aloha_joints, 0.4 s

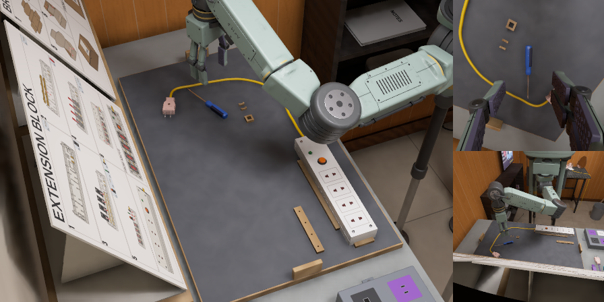R joints -23 91 64 90 88 115 173, 723 -180 158, 0 -1 -100, 88 48 0, 60. Torso joints 604. Base. Camera 972 861 1124, -17 -63 -76, -96 28 -2
[-0.396, 1.597, 1.122, 1.576, 1.539, 2.013, 3.016, 0.50, 0.604, 0.000, 0.000, 0.000]

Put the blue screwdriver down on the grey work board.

done
